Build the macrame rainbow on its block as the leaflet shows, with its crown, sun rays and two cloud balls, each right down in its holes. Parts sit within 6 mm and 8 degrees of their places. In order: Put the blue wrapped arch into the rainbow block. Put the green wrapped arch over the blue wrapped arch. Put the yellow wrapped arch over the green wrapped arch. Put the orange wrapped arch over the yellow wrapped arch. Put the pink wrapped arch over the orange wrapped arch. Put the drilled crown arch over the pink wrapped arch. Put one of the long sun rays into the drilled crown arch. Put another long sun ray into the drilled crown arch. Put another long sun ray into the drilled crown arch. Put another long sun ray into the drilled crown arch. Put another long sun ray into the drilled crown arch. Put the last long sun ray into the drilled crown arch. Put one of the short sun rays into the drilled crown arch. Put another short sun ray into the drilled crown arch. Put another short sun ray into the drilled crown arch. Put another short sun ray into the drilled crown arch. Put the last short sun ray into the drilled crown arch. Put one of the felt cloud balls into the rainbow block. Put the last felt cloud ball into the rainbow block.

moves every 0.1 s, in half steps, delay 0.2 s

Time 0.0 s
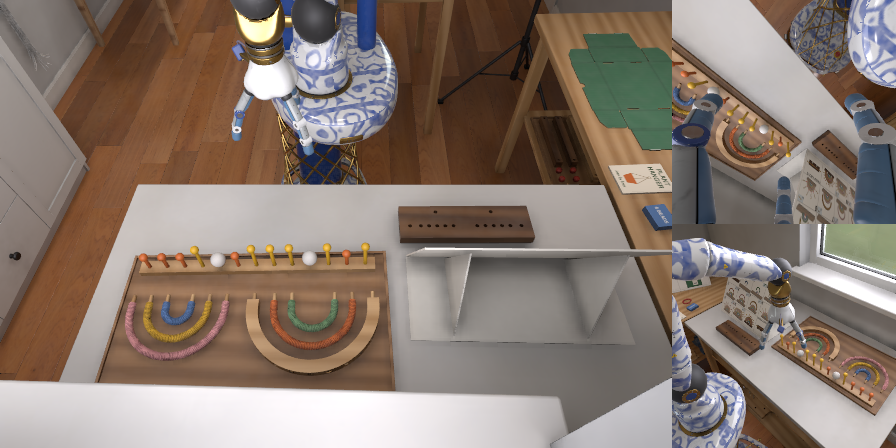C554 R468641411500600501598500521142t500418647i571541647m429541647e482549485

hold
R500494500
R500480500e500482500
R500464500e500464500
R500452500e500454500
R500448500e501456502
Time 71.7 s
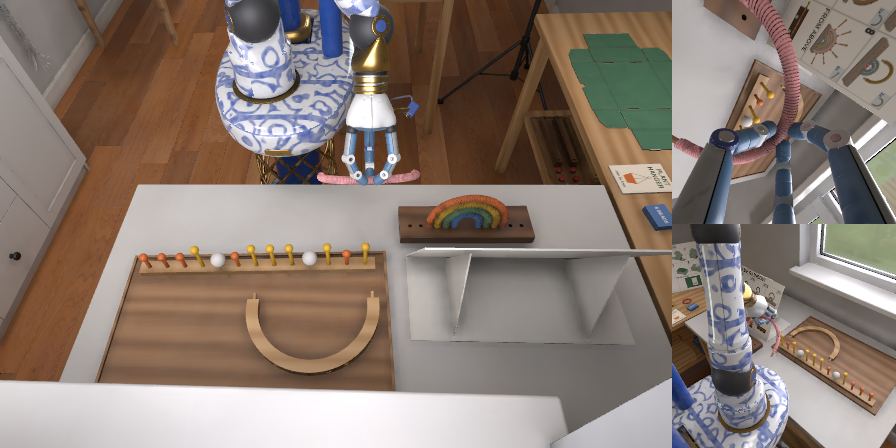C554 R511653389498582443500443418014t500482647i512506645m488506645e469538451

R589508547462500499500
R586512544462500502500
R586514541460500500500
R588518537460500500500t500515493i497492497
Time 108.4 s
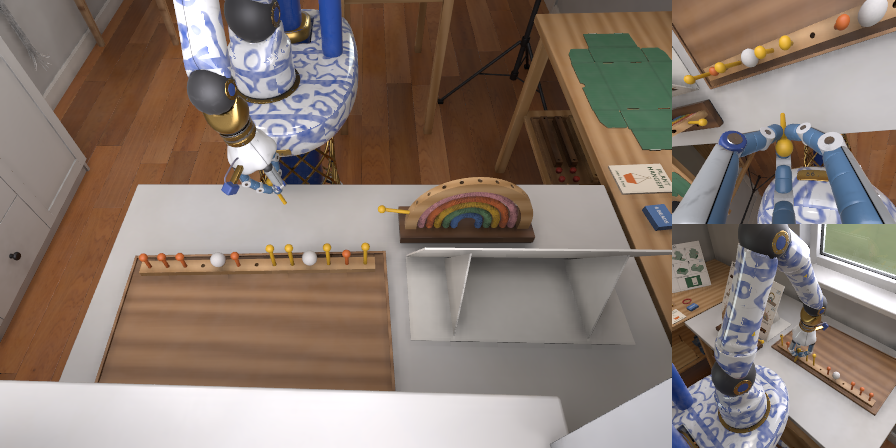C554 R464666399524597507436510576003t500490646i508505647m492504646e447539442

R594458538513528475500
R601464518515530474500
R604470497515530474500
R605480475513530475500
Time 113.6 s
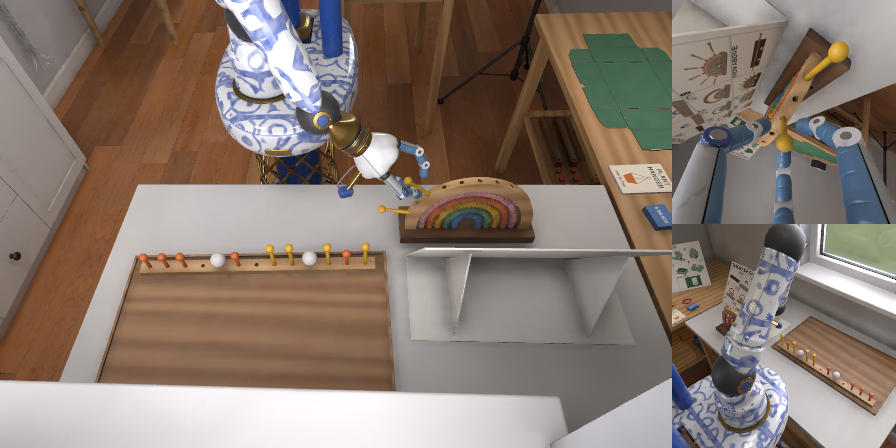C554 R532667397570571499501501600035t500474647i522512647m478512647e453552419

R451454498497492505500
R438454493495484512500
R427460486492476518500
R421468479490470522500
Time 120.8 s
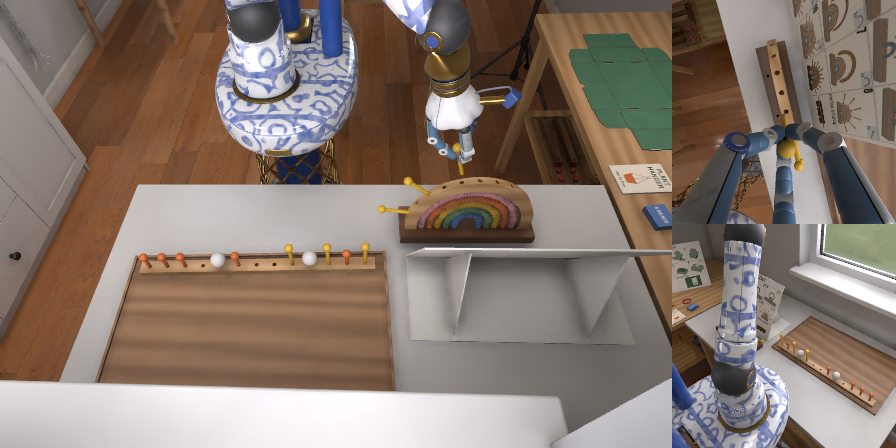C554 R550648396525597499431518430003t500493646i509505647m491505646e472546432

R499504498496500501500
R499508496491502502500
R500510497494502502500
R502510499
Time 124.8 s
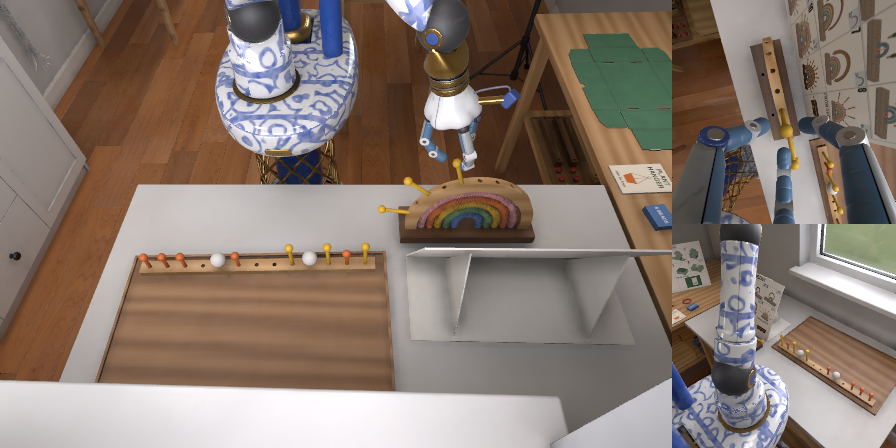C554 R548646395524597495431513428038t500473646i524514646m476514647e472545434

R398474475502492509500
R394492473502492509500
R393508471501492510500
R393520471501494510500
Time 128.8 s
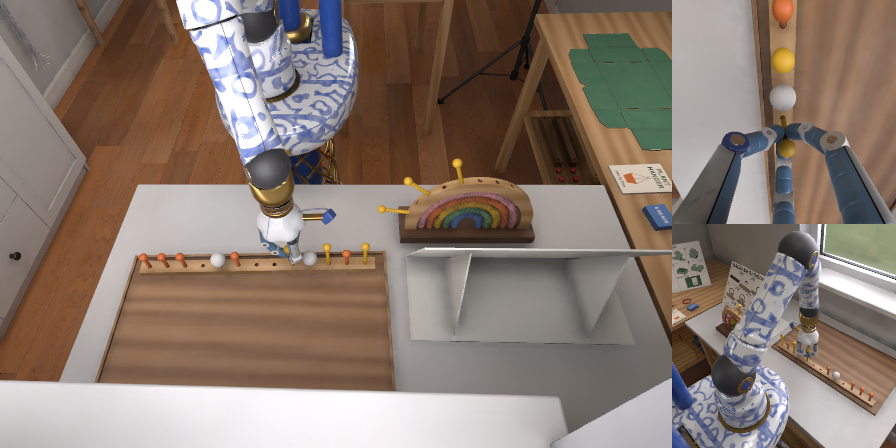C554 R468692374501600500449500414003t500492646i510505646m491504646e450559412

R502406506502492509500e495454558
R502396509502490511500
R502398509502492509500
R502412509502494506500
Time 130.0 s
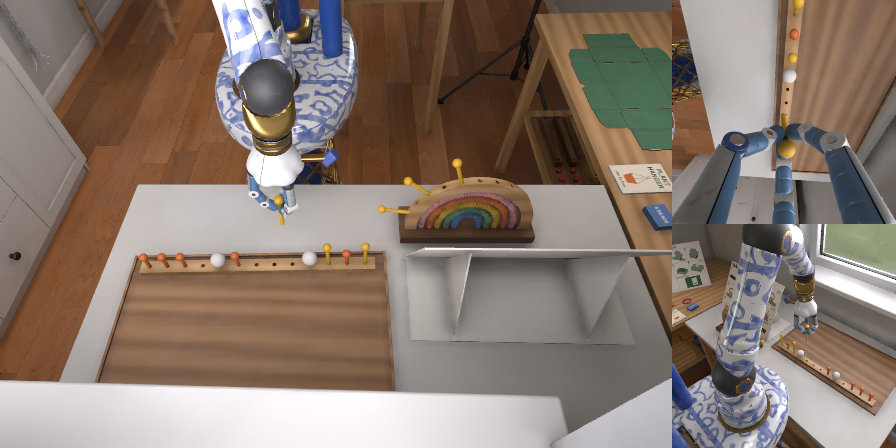C554 R468657376492600501456497410003t500492646i510505646m491504646e450542435

B500508500
B500514500
B500519500
Rm510496495 B499524500
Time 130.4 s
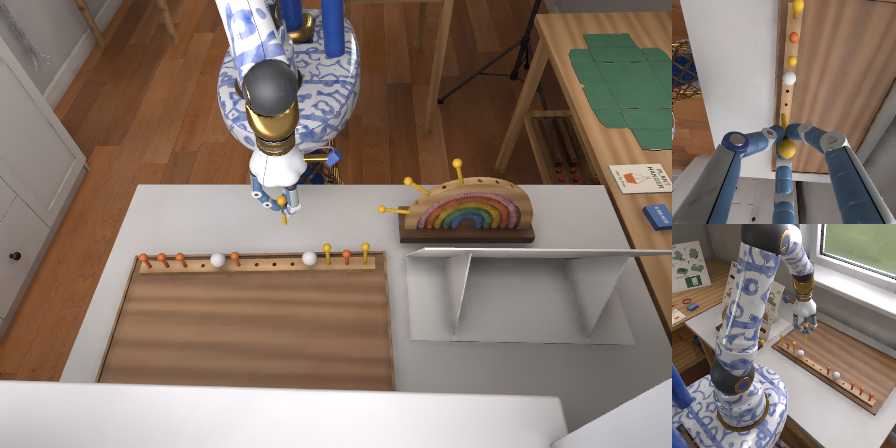C554 R471657376492600501456497410003t500492646i510505646m491504646e453542435

B499529500
B500535500
B500539500
B499543500
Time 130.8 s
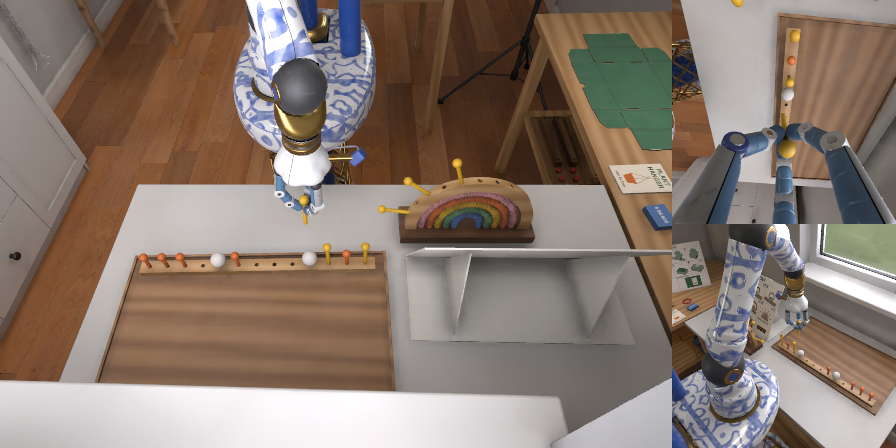C554 R481657376492600501456497410003t500492646i510505646m492505646e462542434

B499546500
B499549500
B499551500
B499553500
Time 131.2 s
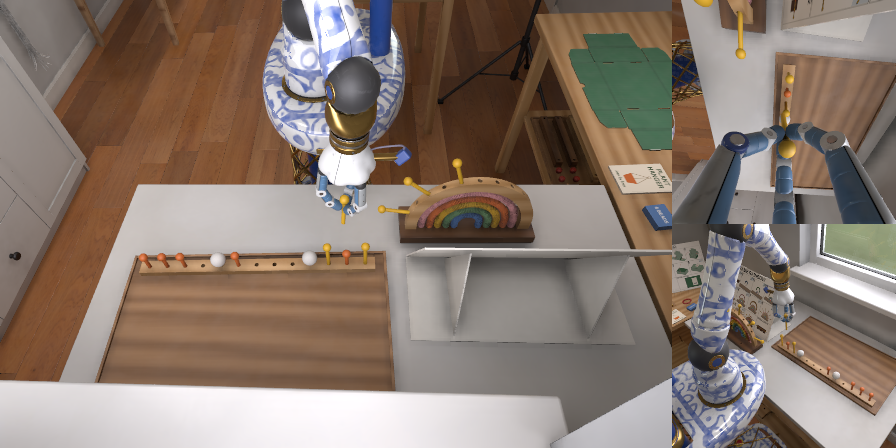C554 R503657375492600501456497410003t500492646i510505646m492505646e485542434

B500554500
B500554500
B499554500
B499554500
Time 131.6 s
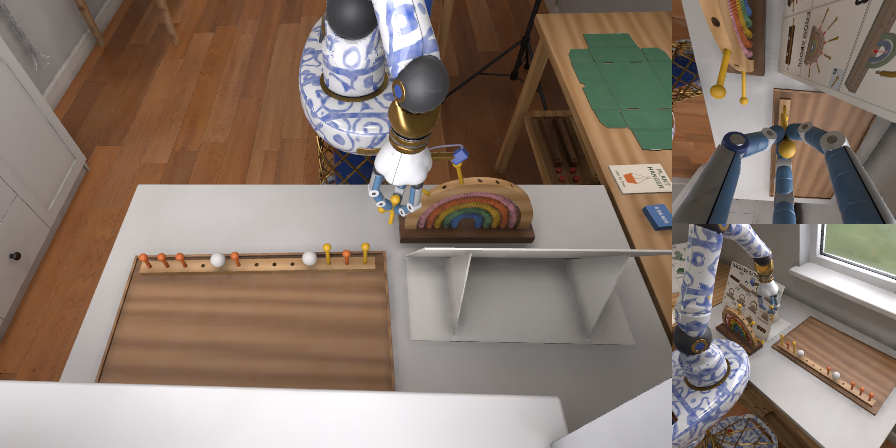C554 R525657375492600501456497410003t500492646i510505646m492505646e508542433

B499552500
Rt500506497i490496495 B499549500
B499547500
B500544500
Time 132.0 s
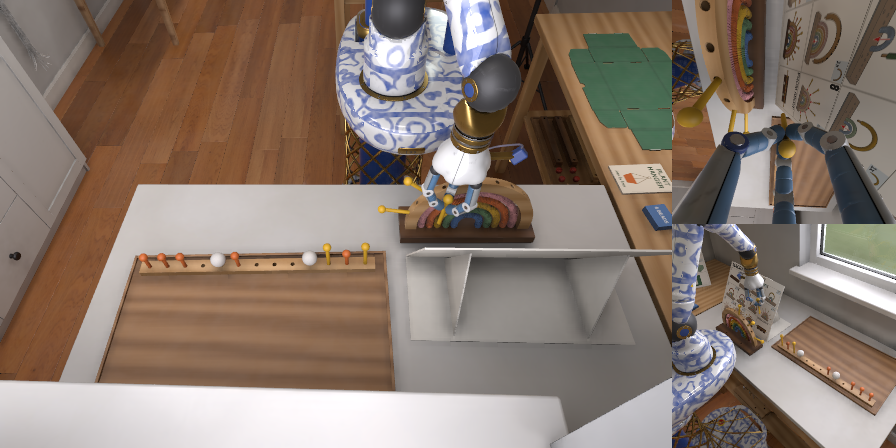C554 R545657374492600501456497410003t500492646i510505646m492505646e525542433

B500540500
B499535500
B499531500
B500526500
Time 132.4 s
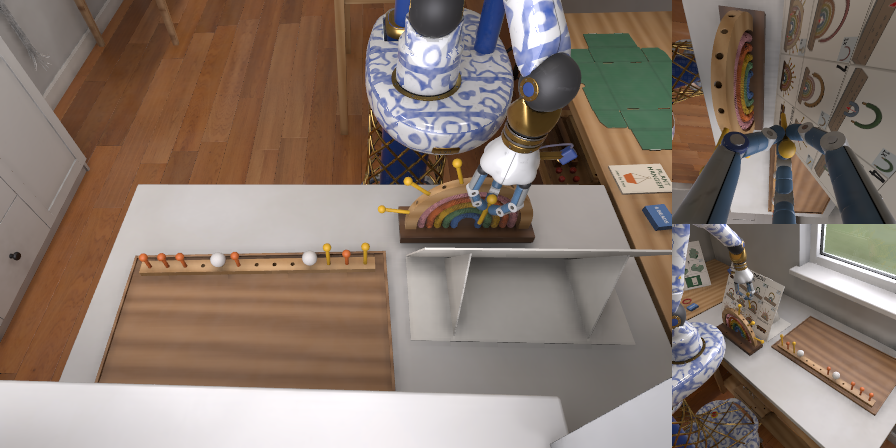C554 R565657374492600501456497410003t500492646i509506646m492505646e547542432

B500520500
B500515500
B500509500
hold
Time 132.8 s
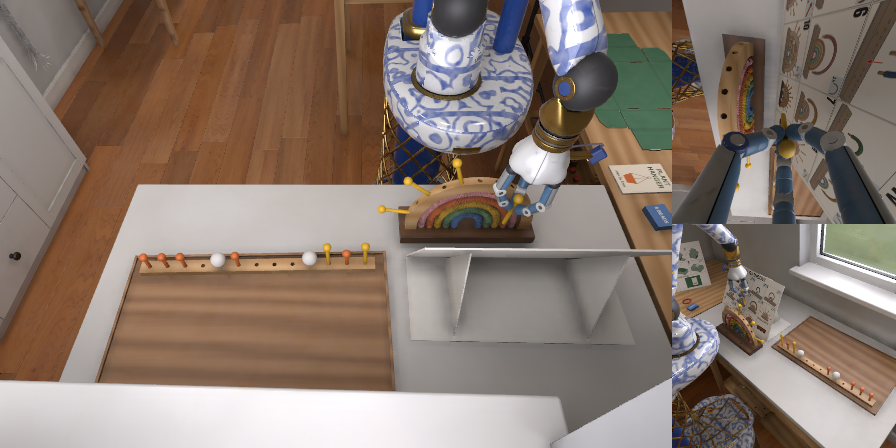C554 R573657373492600501456497410003t500492646i509506646m492505646e555542432

hold
hold
hold
R501492507501498502500
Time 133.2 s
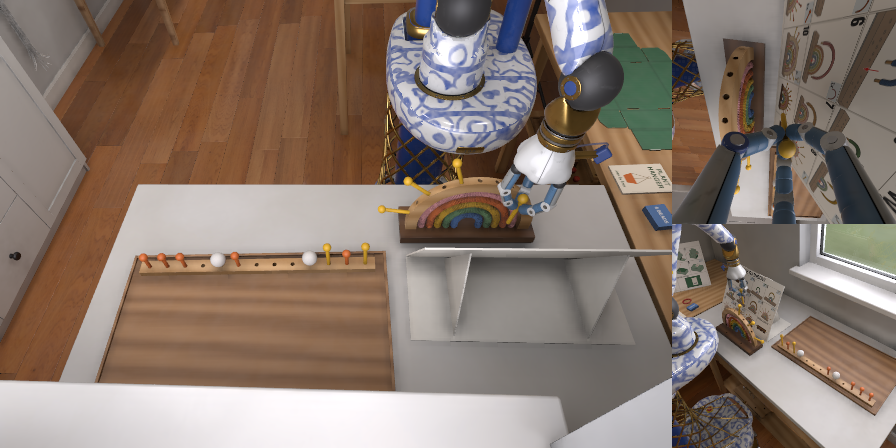C554 R575657373492600501456497410003t500492646i509506646m492505646e557542432

R502480517501496504500
R507460529501492507500
R510440539501490510500
R511428549502488511500
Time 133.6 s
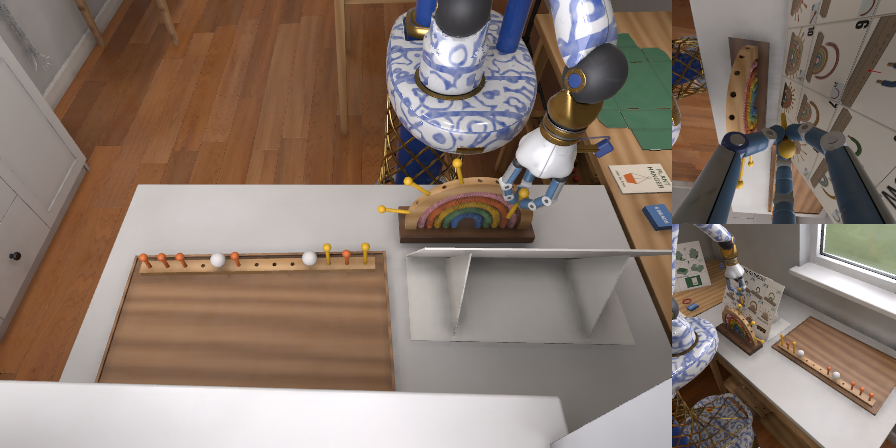C554 R575654376490600501458497409003t500492646i509506646m492505646e557541434

R510430555503486513500
R510454555503488513500
R508484552502490511500
R506520543504490510500
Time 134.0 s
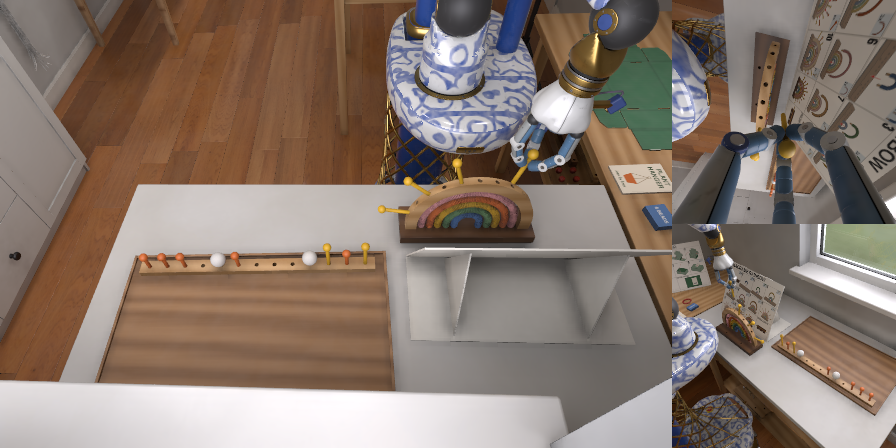C554 R577640386482598500468494406003t500492646i509506646m492505646e561536448

R505544533504490510500
R500546518
R497532508501498502500
hold
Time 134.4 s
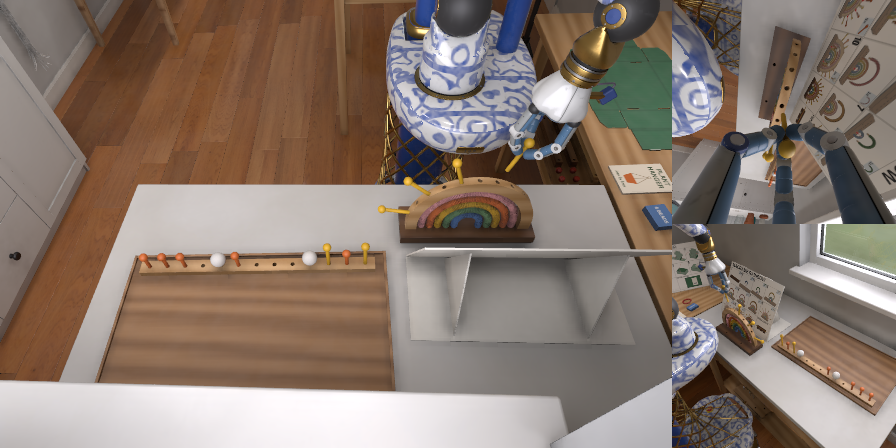C554 R578645394474597500475494403003t500492646i509506646m492505646e563535452

R497504500
Ri491495495
R500500500
hold
R500504500496498501500
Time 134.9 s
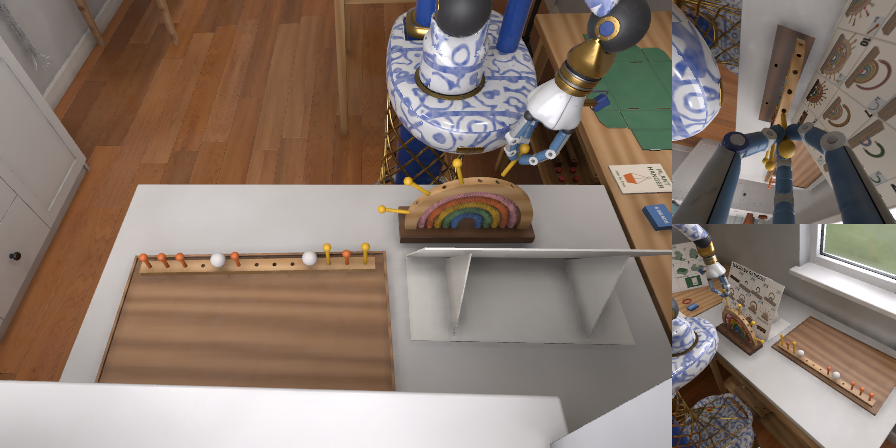C554 R577648395474597501475494403003t500492646i509506646m492505646e563536450

R498508501493498501500
R497510503494498502500
R496510501
R497510500
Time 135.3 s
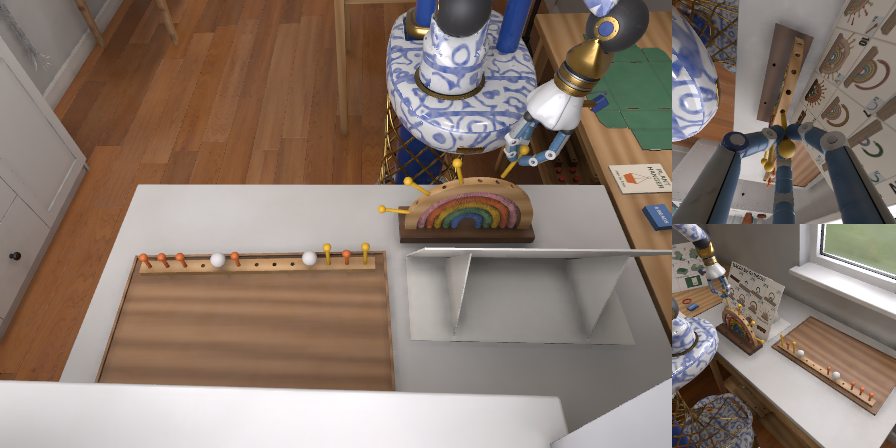C554 R577649395474597498476491403003t500492646i509506646m492505646e563536451

R497510500
R497510500
R497510500
R498510501
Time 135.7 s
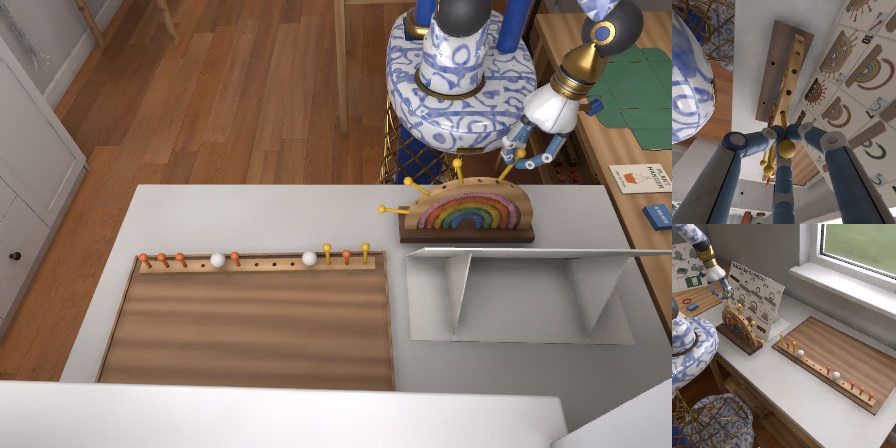C554 R576651395473596497476490403003t500492646i509506646m492505646e563536449

R497510503
R496510501
R496510498
R499510498
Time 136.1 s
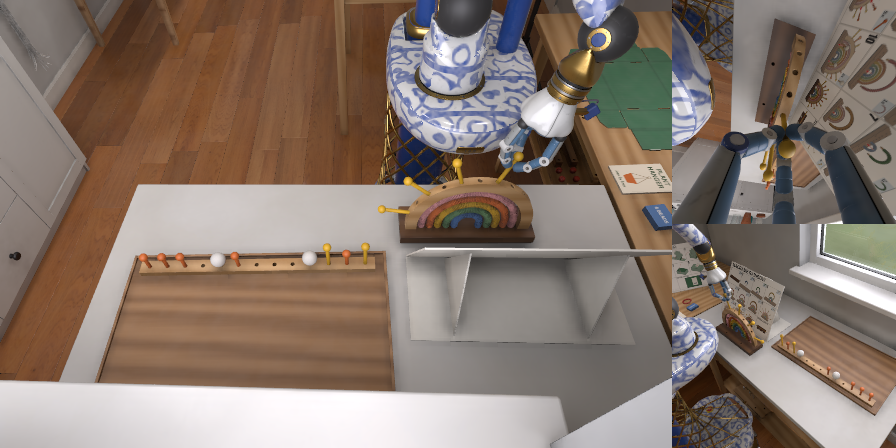C554 R576653395473596497476490403003t500492646i509506646m492505646e563536448

R497510500
R496510501
R496510501
hold
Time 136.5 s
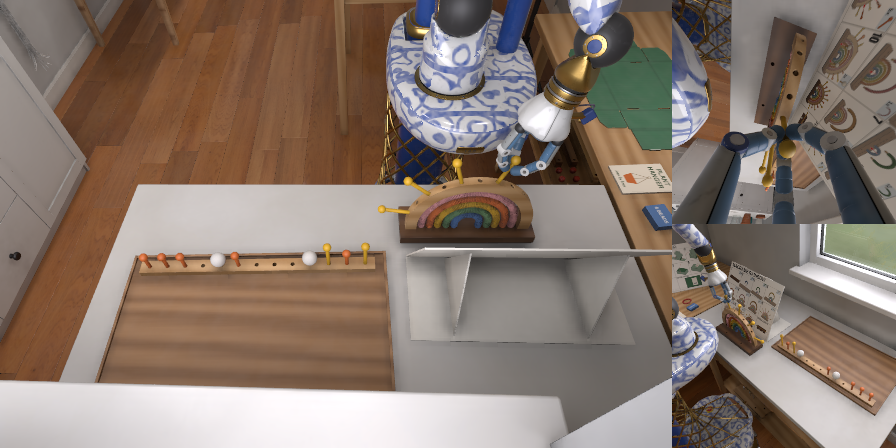C554 R575656395473596497476490403003t500492646i509506646m492505646e563537446

R500500500
hold
hold
R500500500
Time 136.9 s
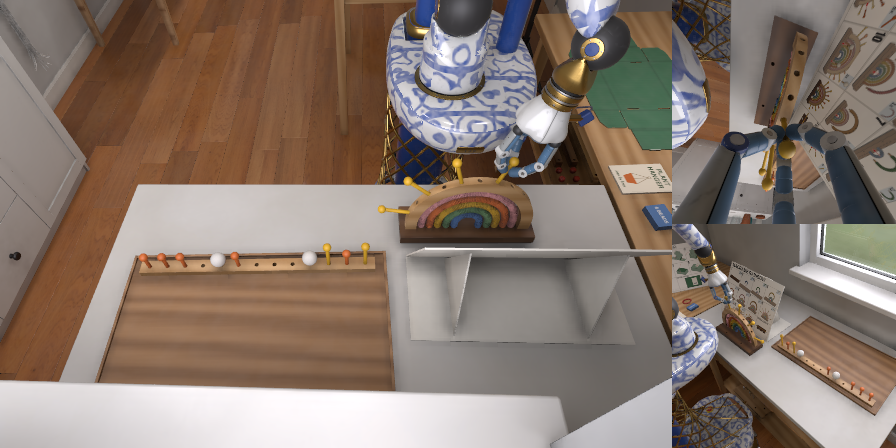C554 R575656395473596497476490403003t500492646i509506646m492505646e563537445

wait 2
Rt500505498i493496497m508496496
R500500500500498500500t500502499i497499499m503498498
Rt500499500i500501500m499500500
Rt500499500i501501500m499501500
Rt500498500i502501500m499501500
Rt500498500m498501500
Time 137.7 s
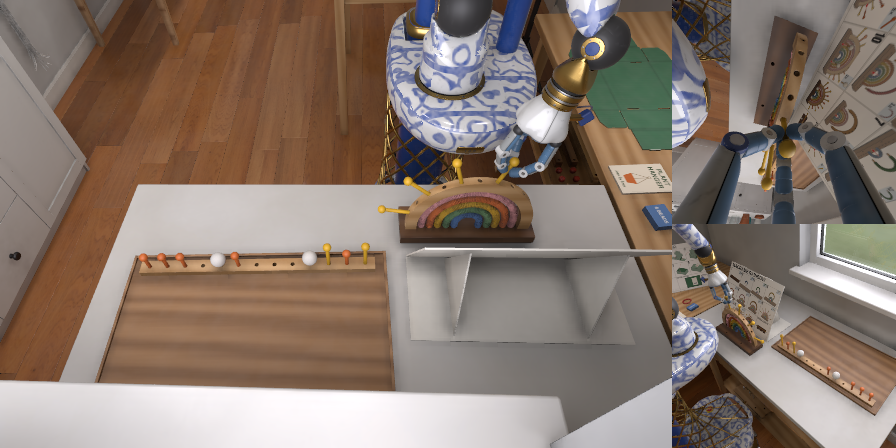C554 R575656395473596496477490403006t500491646i511507646m490505646e563537445

Rt500494500i504502500m496503500
Rt500488500i509505500m491505500
R500496500t500486500i512506500m488507500
R503490500t500489500i508505500
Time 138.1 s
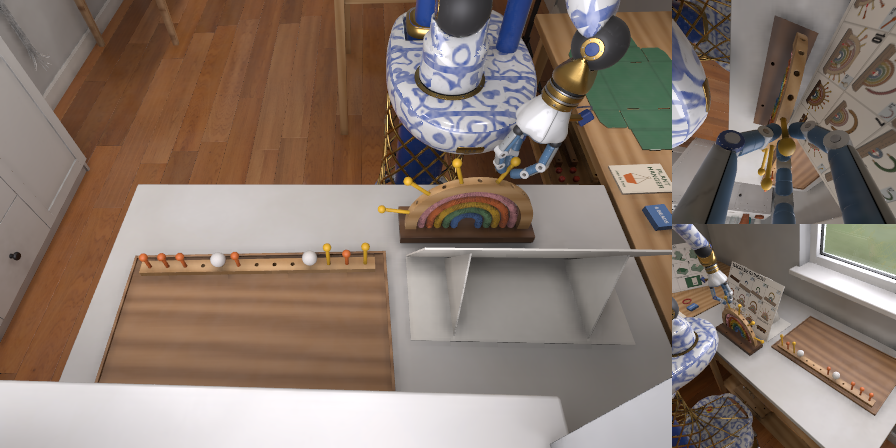C554 R575656395473596496477490403013t500486646i513508646m487507646e563537445

R506482500
R507474499
R510456499i501500500
R509438498500502497500
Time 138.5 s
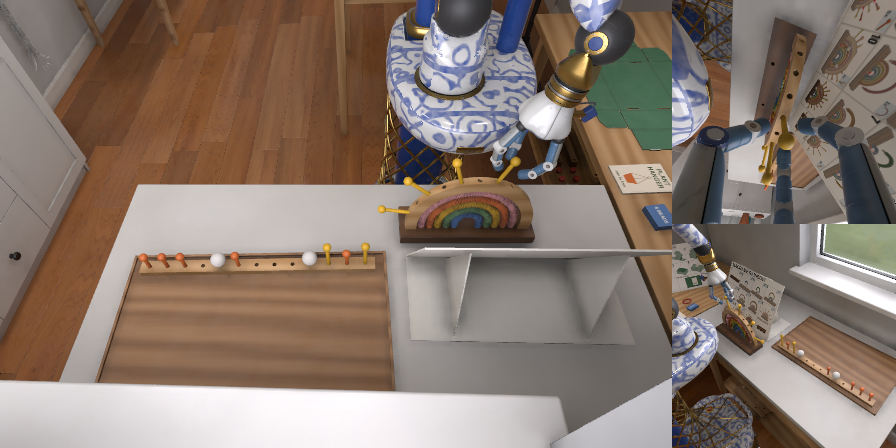C554 R576654395473596496477490403037t500473646i523513646m477513646e563536447

R488436495500508494500
R460442487499514493500
R428456478501518492500
R405468474499520490500
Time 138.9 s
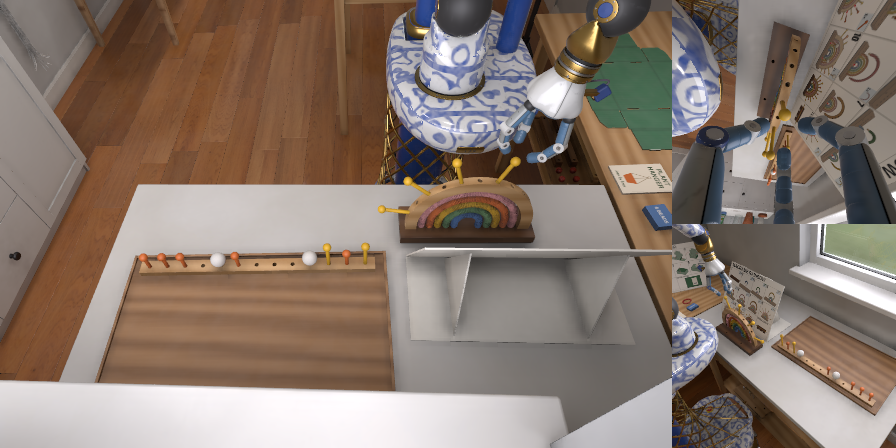C554 R575642394476597497473490404038t500473646i523513646m477513646e563535456

R393484474498520491500
R390498474498522491500
R393510474499522490500
R393520474498522491500
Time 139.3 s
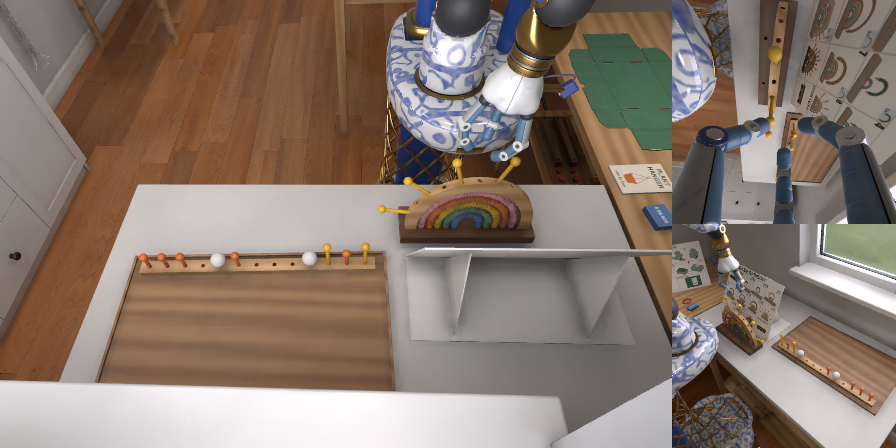C554 R555636389483599499459492409038t500473646i523513646m476513646e561534461

R394528476499520493500
R395534474498520491500
R398542475498522491500
R401548478498522491500
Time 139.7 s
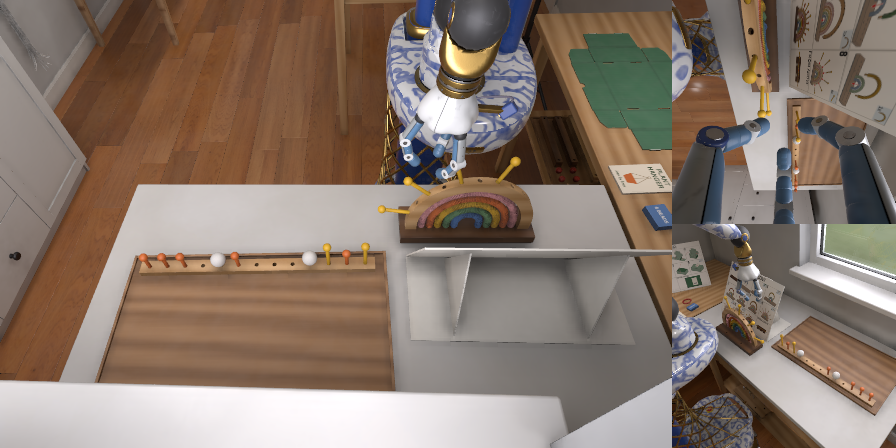C554 R533641384491600501445496417038t500473646i523513646m476513646e555535453

R405554479498520491500
R407560478498518494500
R411566480499512496500
R416570480
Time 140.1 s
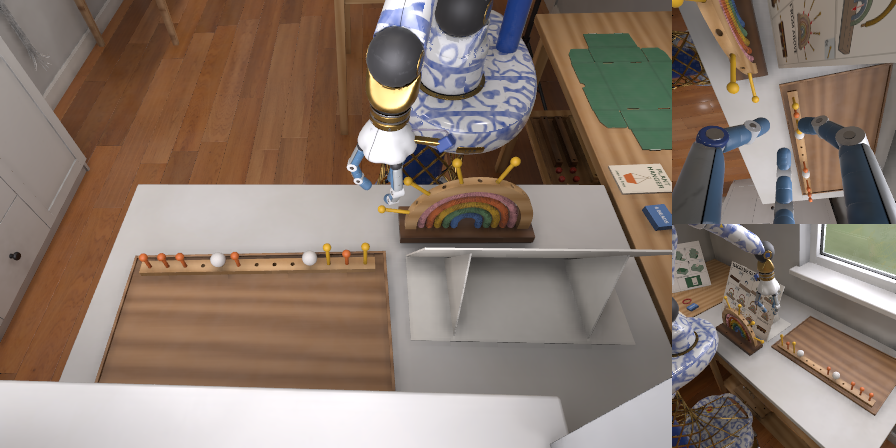C554 R512651379499600501432500426038t500473646i523513646m476514646e544540440

R422576480e435550453
R429582482
R443580486
R461574489
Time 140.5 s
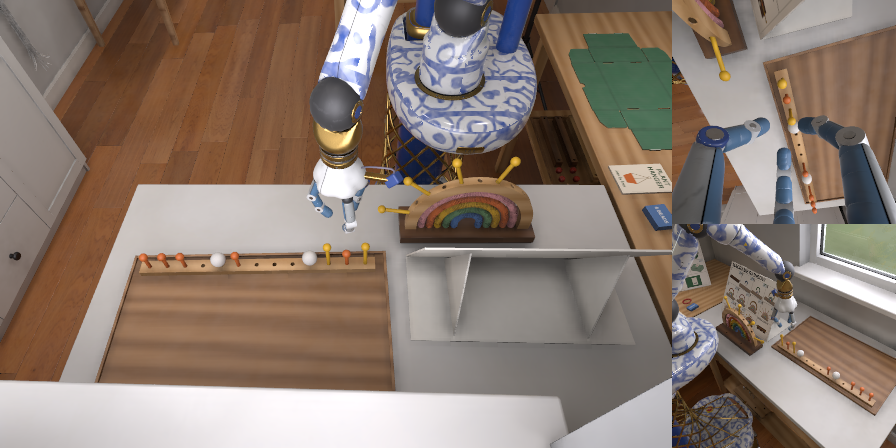C554 R493668375501600501430501429038t500473646i523513646m476514646e526553426

R481556493
R495538497
R500518500
R503508500498500501500
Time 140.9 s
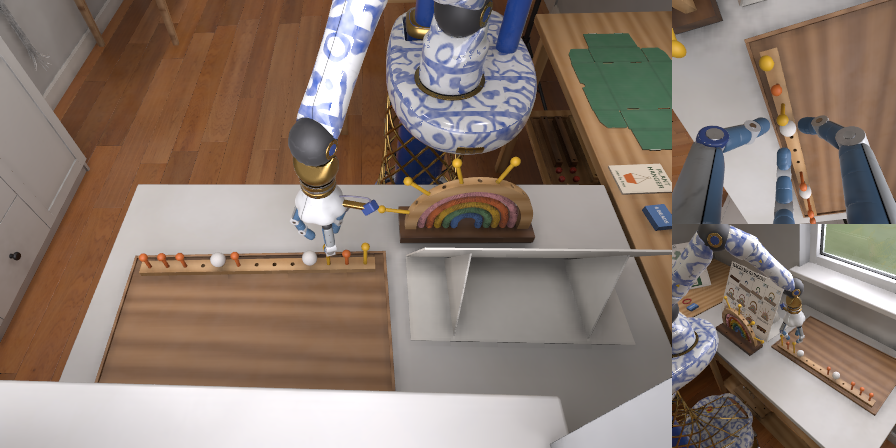C554 R487680373501600501430501429038t500473646i523513646m476514646e521560421

hold
hold
R501514502t500502500i498499500m502499500
R501532502t500504500i496498500m504498500
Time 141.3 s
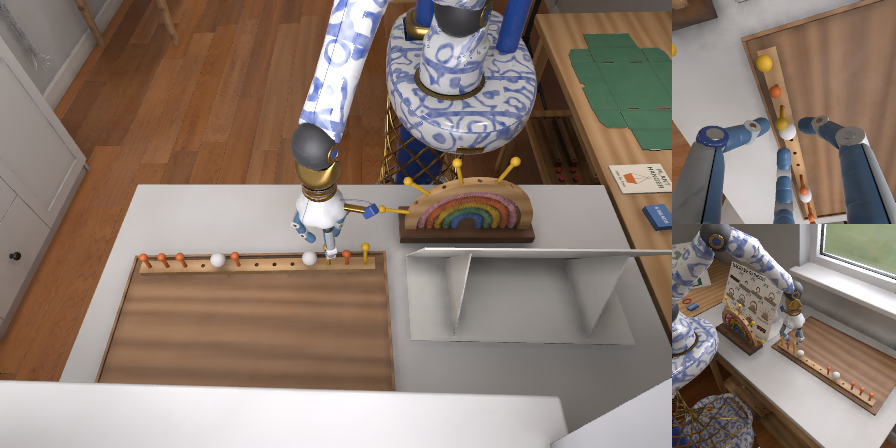C554 R488682373500600500430500429038t500473646i523513646m476514646e520561421

R501542502m504498500
R501544502t500504500i496498500m504498500
R501534502t500504500i496498500m504498500
R500522500t500504500i496498500m504498500
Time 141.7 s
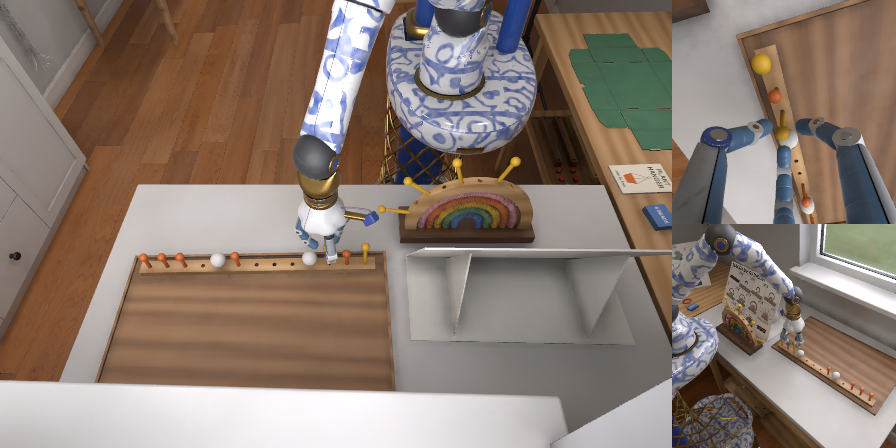C554 R488688374500600500430500429030t500477646i520512646m480512646e519564418

R500510500t500504500i496498500m504498500
Rt500504500i496497500m504497500
Rt500504500i496497500m504497500
Rt500504501i496497500m504497500
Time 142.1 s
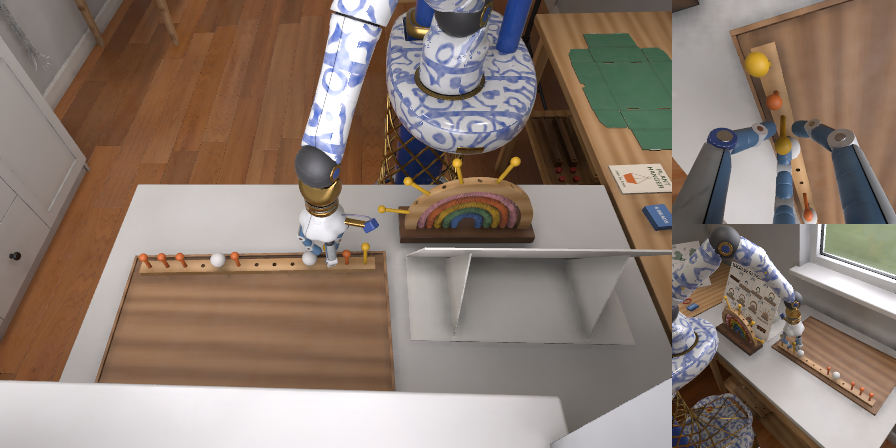C554 R488693374500600500430500429020t500482646i516509647m484509647e517567416

Rt500504501i496498500m504498500
Rt500504500i495498500m505498500
Rt500506500i495498500m505498500
R500498500t500506500i495497500m505497500
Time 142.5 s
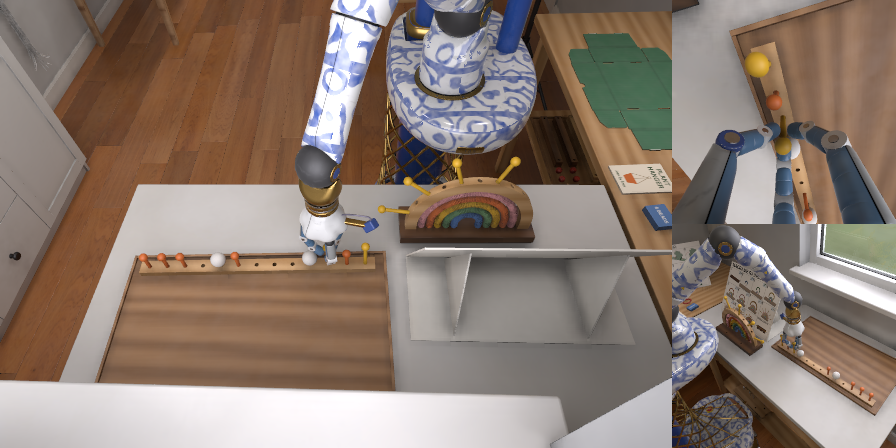C554 R488693374500600500430500429010t500487647i511506647m489506647e517567416

R500488500t500501499i498499499m502499499
R502472499t500503497i494496496m506496496
R506446500501498504500t500507495i490494493m510494493
R513422502502494509500
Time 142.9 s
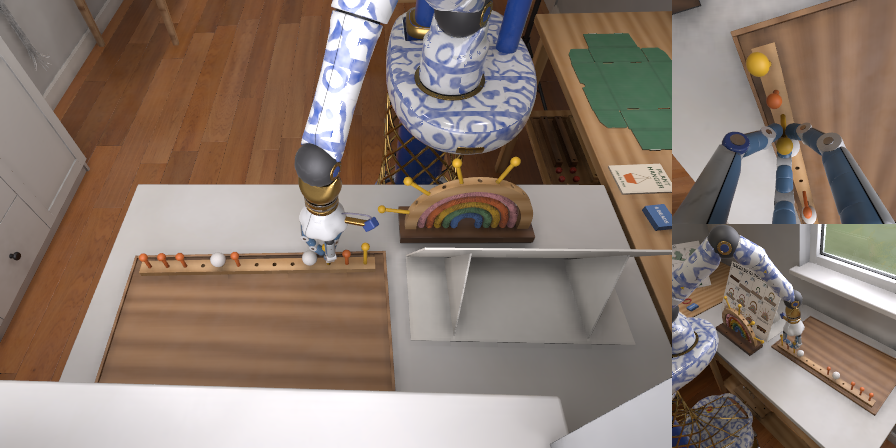C554 R488690374500600500430500429004t500489647i508505647m491505647e518565417

R530406503505490514500
R545400506507488520500
R560402508508486522500
R570406511508486522500
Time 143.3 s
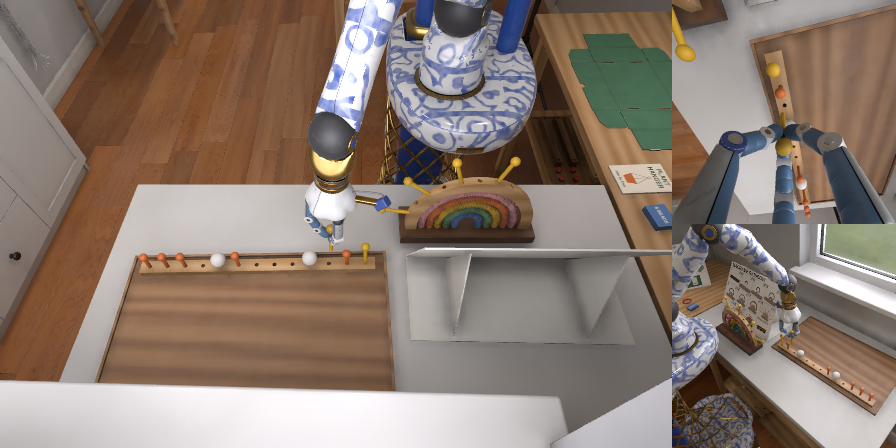C554 R493671374490599502435494424003t500490646i508504646m492505646e531553423

R577412512508486522500
R584418512508486522500
R590426512508486522500
R593432512508486522500
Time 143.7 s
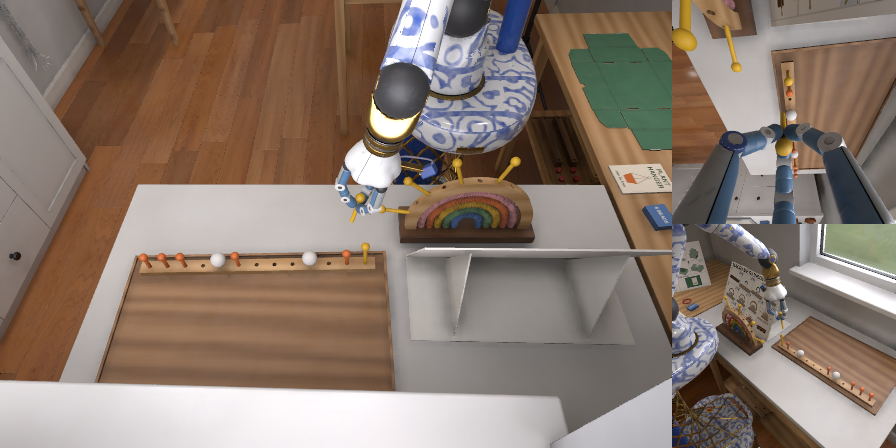C554 R506654376475597504443489418003t500490646i508504646m492505646e545544431

R597436514508488522500
R601442516508488522500
R604450516507486523500
R608456517507486523500
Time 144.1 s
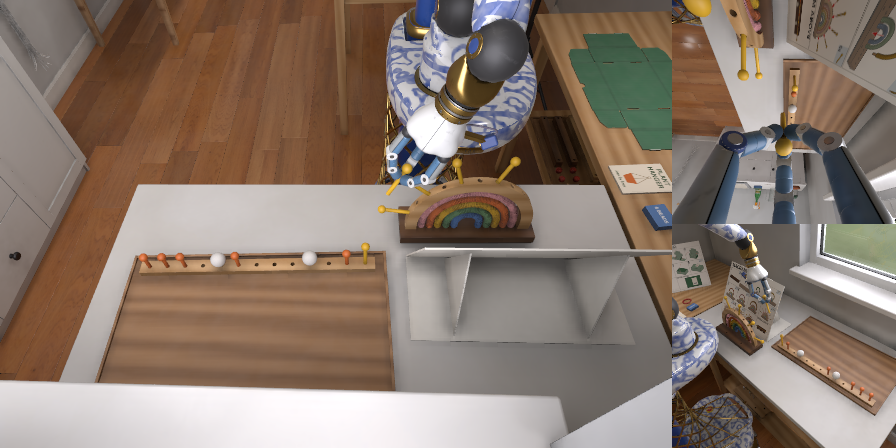C554 R526640379460591505454485412003t500490646i508504646m492505646e557538442

R611466518510486523500
R614474518510486523500
R616484518508488522500
R618490520507488520500
